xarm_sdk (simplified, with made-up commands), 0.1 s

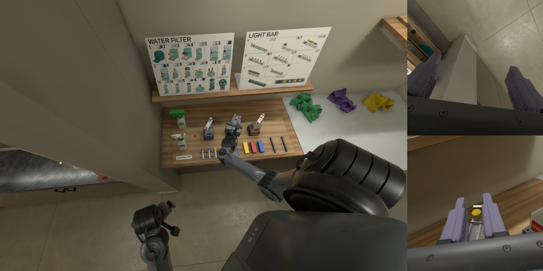R 365 -573 1079, 34 -93 -11, -94 -35 0, 23. L 310 91 1148, 0 0 -100, 0 100 0, 94. Base. Head -50 65. Camera 199 -47 1886, 28 -33 -90, -77 -64 0
right.set_servo_cartesian([365.2, -573.5, 1079.3, -177.8, -83.4, -72.0])
right.set_gripper_position(212)
left.set_servo_cartesian([309.6, 90.6, 1148.2, -180.0, 0.0, 180.0])
left.set_gripper_position(850)
base.move(0.0, 0.0, 0.0)
head.move(-50.0, 64.5)

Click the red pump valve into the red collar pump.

right.set_servo_cartesian([354.9, -550.7, 1092.5, -163.4, -82.5, -85.3])
right.set_gripper_position(239)
base.move(0.0, -0.2, 0.0)
